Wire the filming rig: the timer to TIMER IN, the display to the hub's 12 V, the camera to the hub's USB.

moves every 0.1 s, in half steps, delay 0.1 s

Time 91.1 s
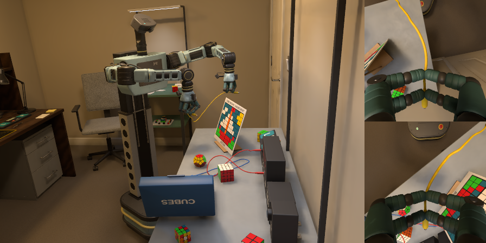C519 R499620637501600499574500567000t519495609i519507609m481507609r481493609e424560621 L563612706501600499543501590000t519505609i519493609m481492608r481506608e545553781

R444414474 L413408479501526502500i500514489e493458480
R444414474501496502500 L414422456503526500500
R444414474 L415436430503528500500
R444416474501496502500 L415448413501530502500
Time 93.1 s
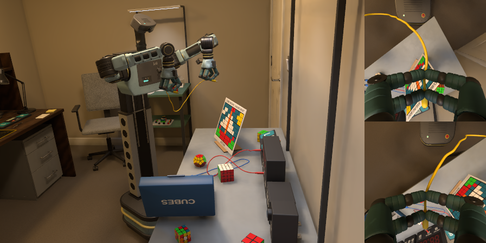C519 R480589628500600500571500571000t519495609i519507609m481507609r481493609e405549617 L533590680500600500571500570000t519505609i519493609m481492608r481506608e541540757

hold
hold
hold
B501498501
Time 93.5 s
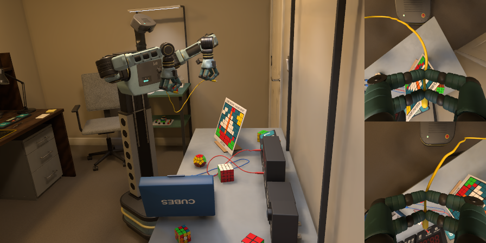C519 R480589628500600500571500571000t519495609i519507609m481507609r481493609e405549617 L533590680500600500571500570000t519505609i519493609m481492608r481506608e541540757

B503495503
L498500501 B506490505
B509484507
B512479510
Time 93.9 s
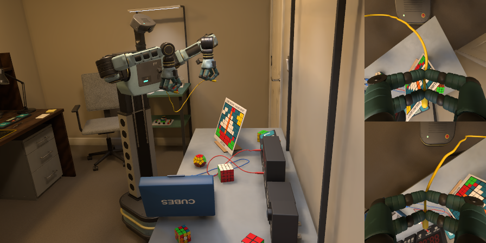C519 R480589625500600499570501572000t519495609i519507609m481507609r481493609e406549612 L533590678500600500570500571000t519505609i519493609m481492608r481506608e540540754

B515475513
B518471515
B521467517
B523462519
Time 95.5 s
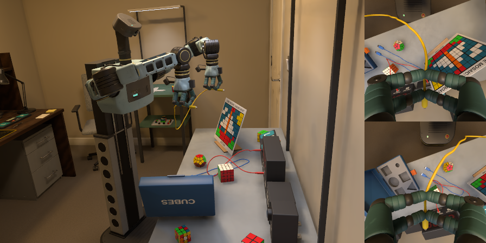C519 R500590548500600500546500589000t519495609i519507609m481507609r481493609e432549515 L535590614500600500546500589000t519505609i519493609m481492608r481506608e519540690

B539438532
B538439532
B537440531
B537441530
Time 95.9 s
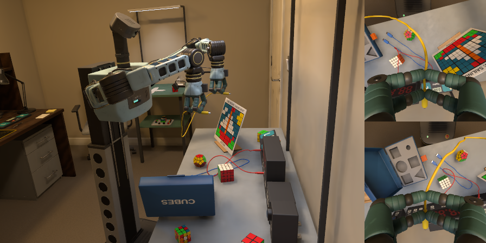C519 R510590527500600500538500592000t519495609i519507609m481507609r481493609e443549493 L539590597500600500538500592000t519505609i519493609m481492608r481506608e517540673

B536443529
B534445528
B532447527
B531450526
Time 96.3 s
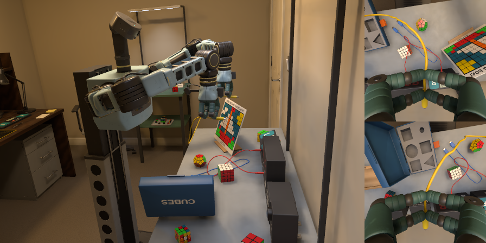C519 R523590505500600500529500596000t519495609i519507609m481507609r481493609e462549460 L545590577500600500529500596000t519505609i519493609m481492608r481506608e516540648

B529453524
B527457522
B524461520
B521464518
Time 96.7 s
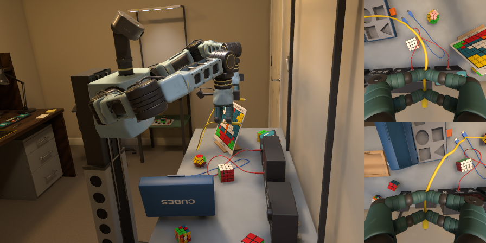C519 R534590490500600500522500598000t519495609i519507609m481507609r481493609e476549442 L551590563500600500522500598000t519505609i519493609m481492608r481506608e517540633

B519468516
B517473514
B514477512
B511482509
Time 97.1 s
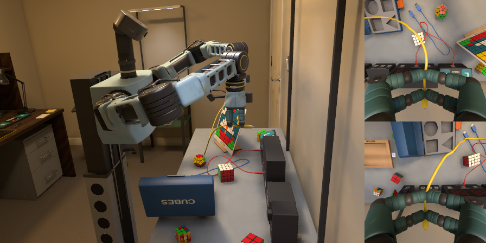C519 R541590481500600500518500598000t519495609i519507609m481507609r481493609e486549430 L555590555500600500518500598000t519505609i519493609m481492608r481506608e518540623

B508487507
B505492504
hold
hold
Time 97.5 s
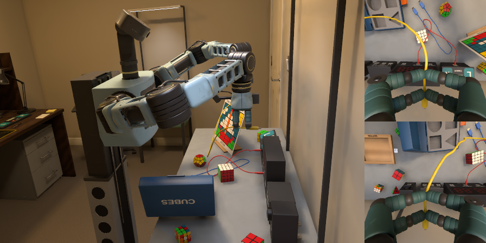C519 R544590478500600500516500599000t519495609i519507609m481507609r481493609e489549427 L556590552500600500517500599000t519505609i519493609m481492608r481506608e518540620

hold
hold
hold
hold
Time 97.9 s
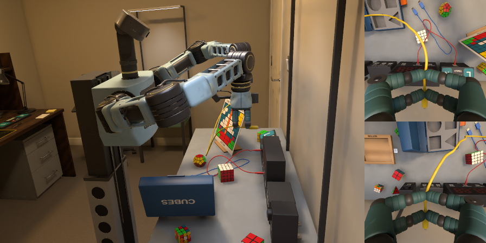C519 R543589479500600500516500599000t519495609i519507609m481507609r481493609e489549427 L556590553500600500517500599000t519505609i519493609m481492608r481506608e518540620

hold
hold
hold
hold
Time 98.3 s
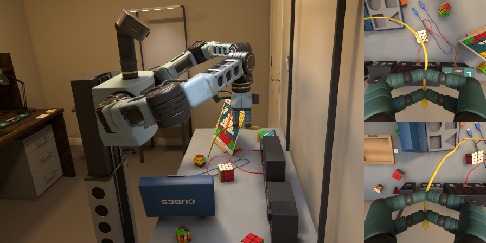C519 R544589479500600500516500599000t519495609i519507609m481507609r481493609e489549427 L556590553500600500517500599000t519505609i519493609m481492608r481506608e518540619

hold
hold
hold
hold
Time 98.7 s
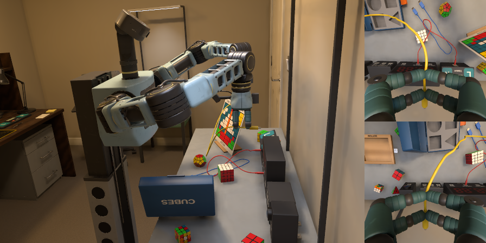C519 R544590479500600500516500599000t519495609i519507609m481507609r481493609e489549427 L556590553500600500517500599000t519505609i519493609m481492608r481506608e518540619

hold
hold
R497512502
R496530505
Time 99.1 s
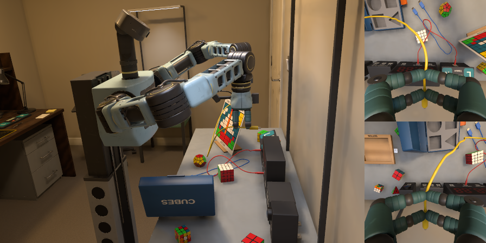C519 R544590479500600500516500599000t519495609i519507609m481507609r481493609e489549427 L556590553500600500517500599000t519505609i519493609m481492608r481506608e518540619

R495558511
R495584514
R494604519
R494618519500502500500
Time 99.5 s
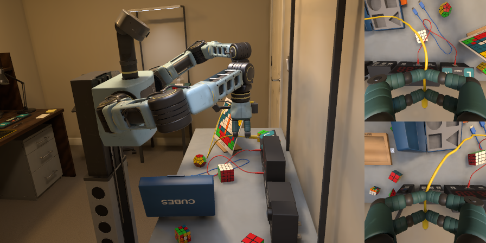C519 R543603481500600499517501599000t519495609i519507609m481507609r481493609e490554426 L556590553500600500517500599000t519505609i519493609m481492608r481506608e518540619

R492622520
R492624520
R492624520
R492624520
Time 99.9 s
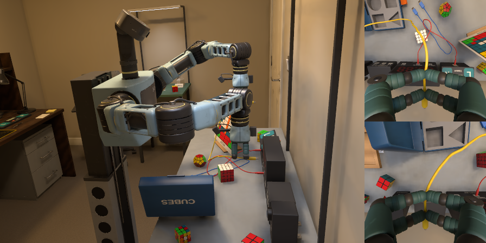C519 R543622484500600499517501598000t519495609i519507609m481507609r481493609e492560426 L556590553500600500517500599000t519505609i519493609m481492608r481506608e518540619

R492624523502500499500e518548519
R494624522e517550520
R497620520502502499500e518550524
R501612514e516550525
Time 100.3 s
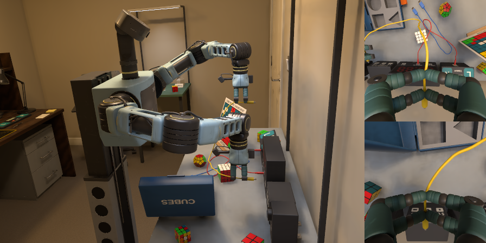C519 R542646488499600500518500598000t519495609i519507609m481507609r481493609e496571430 L556590553500600500517500599000t519505609i519493609m481492608r481506608e518540619

R510596510e518542529
R518578504e516538528
R526560498
R529546496
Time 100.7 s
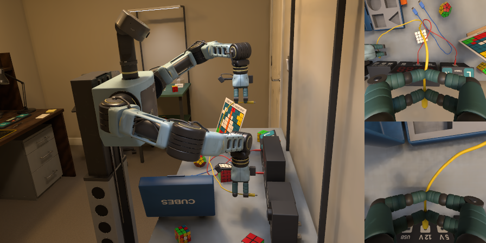C519 R544660489499600500518500598000t519495609i519507609m481507609r481493609e498577434 L556590553500600500517500599000t519505609i519493609m481492608r481506608e518540619

R525534494
R518522497
hold
R502504499
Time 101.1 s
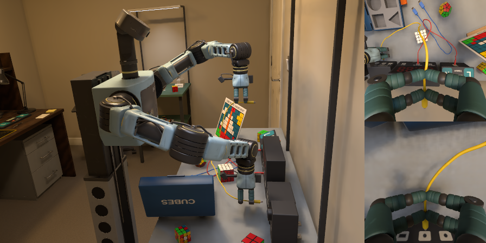C519 R548666488499600500518500598000t519495609i519507609m481507609r481493609e499581437 L556590553500600500517500599000t519505609i519493609m481492608r481506608e518539620

hold
hold
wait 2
R502498499
R505498496
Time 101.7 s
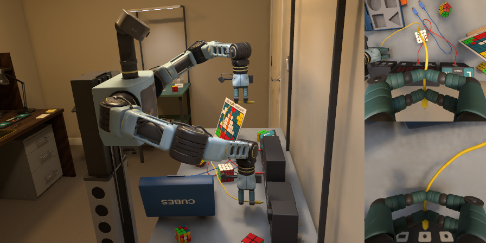C519 R549666488500600500518500598000t519495609i519507609m481507609r481493609e499581438 L556590553500600500517500599000t519505609i519493609m481492608r481506608e518539620

R509498496
R514498495
R515498494
R516498495
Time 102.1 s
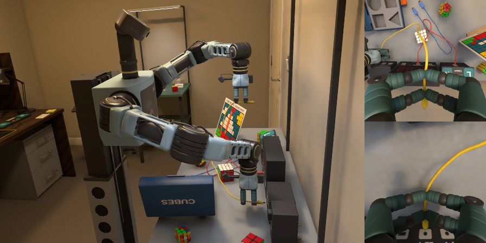C519 R551666488500600500518500598000t519495609i519507609m481507609r481493609e500581438 L556590553500600500517500599000t519505609i519493609m481492608r481506608e518539620

R516498495
R515498497
R515498497
R516498495
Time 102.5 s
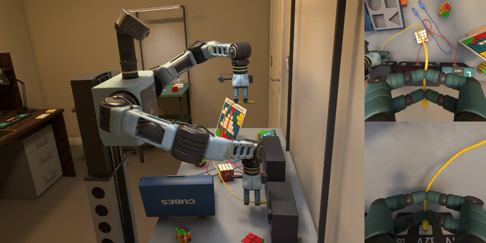C519 R553666487500600500518500598000t519495609i519507609m481507609r481493609e501582440 L556590553500600500517500599000t519505609i519493609m481492608r481506608e518539620

R521498495
R523498494
R521498495
R523498494
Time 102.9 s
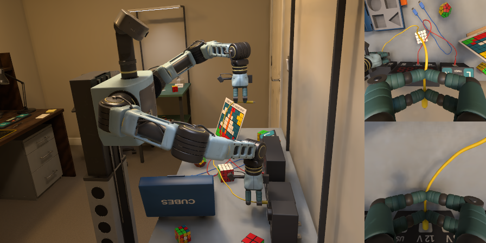C519 R555666487499600500518500598000t519495609i519507609m481507609r481493609e501582441 L555589553500600500517500599000t519505609i519493609m481492608r481506608e518539619

hold
R523498494
hold
hold
R518498494
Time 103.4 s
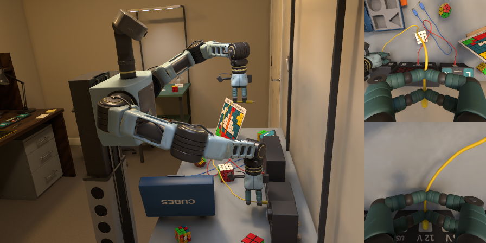C519 R555666487500600500518500598000t519495609i519507609m481507609r481493609e501582442 L555589553501600500517500599000t519505609i519493609m481492608r481506608e518540619

R515498497
R508500497
R502500499
R497500500
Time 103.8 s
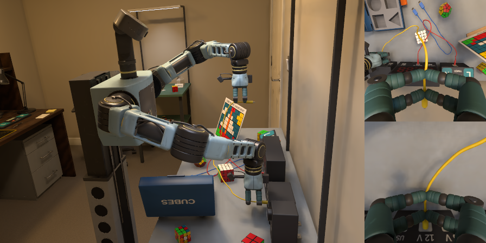C519 R555666487500600500518500598000t519495609i519507609m481507609r481493609e501582441 L556590553500600500517500599000t519505609i519493609m481492608r481506608e518540619

R496498501
R496498501
hold
hold
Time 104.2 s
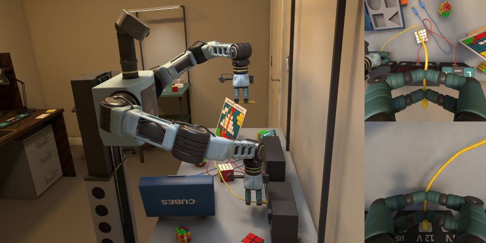C519 R555666487500600500518500598000t519495609i519507609m481507609r481493609e501582440 L557590553500600500517500599000t519505609i519493609m481492608r481506608e518539619

hold
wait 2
Rt500507494i500489490m500488490r500512490
R497498500t500498497i500498495m500497495r500503495
Rt500489500i500508499m500508499r500492499
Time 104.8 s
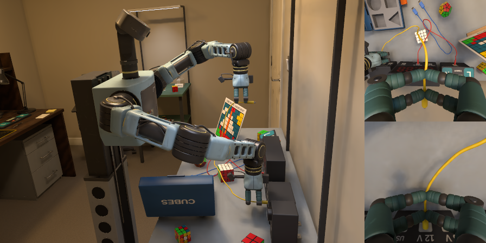C519 R555666487500600500518500598000t519495609i519507609m481507609r481493609e501582440 L556590553500600500517500599000t519505609i519493609m481492608r481506608e518539620

Rt500486501i500512501m500512500r500488500 L496500498
Rt500487501i500513501m500514501r500486501 L496508488
Rt500494500i500508501m500508501r500492501 L496518474
R497492500t500498500i500503500 L493534449
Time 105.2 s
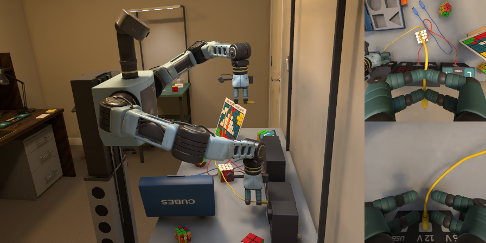C519 R554666487500600500518500598023t519480609i519519609m481519609r481481609e501582440 L556591551500600500517500599000t519505609i519493609m481492608r481506608e519540618

R496482501 L489550427500502500500
R493464500 L485562407
R487450499500498500500 L483570398
R483438497500490500500 L483576401499502498500
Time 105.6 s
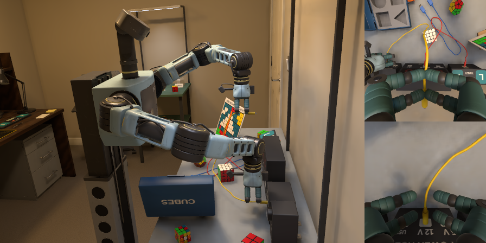C519 R554662487500600500518500598023t519480609i519520609m481520609r481480609e500580439 L555599539500600501517499598000t519505609i519493609m481492608r481506608e523541611

R480432490500478500500 L483586411
R477430482500458500500 L483598436
R475432472498442501500 L481610457
R473432466498428501500 L481620477
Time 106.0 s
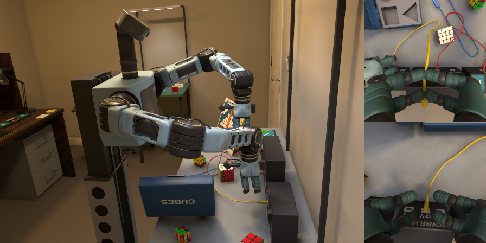C519 R550649484501600500497500600023t519480609i519520609m481520609r481480609e497573432 L552617524500600501518499598000t519505609i519493609m481492608r481506608e528548596

R470434462498418501500 L481626487
R471434459498414501500e466464460 L480628492
R470434458498412501500e466466463 L481628494
R470434458500412503500e461468464 L484626495499502498500
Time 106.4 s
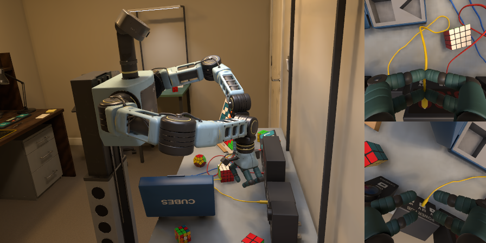C519 R545638477501600500450501587023t519480609i519520609m481520609r481480609e491567425 L549639522500600500518500598000t519505609i519493609m481492608r481506608e531558591

R470434458500414503500 L488620494
R471434459500414503500 L498604494
R471434459500414500500 L513584493
R472436461500418500500 L524566495
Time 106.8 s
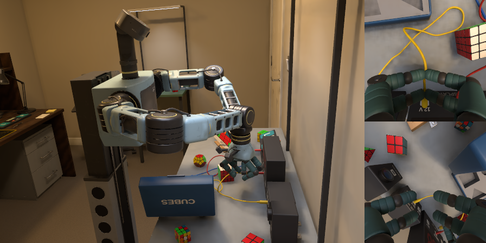C519 R541628470500600500417500556023t519480609i519520609m481520609r481480609e485564420 L548656521500600500519500598000t519505609i519493609m481492608r481506609e531566588

R474442464500424500500 L529552496
R477454472498440501500 L525536497
R484466482498456501500 L519524499
R490480490498476501500 L510512500
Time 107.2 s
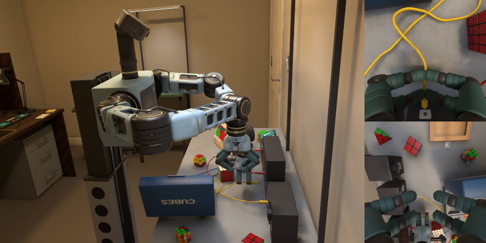C519 R537619464501600500402501517023t519480609i519520609m481520609r481480609e478561416 L553665519500600500519500598000t519505609i519493609m481492608r481506608e531573583

hold
hold
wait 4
R499500506 L498498504
hold
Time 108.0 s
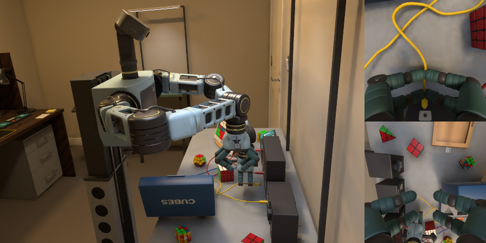C519 R536617463500600500401500510023t519480609i519520609m481520609r481480609e477561415 L554666519501600500519500598000t519505609i519493609m481492608r481506608e530574583

hold
L500498503
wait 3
L501498502
L504498502
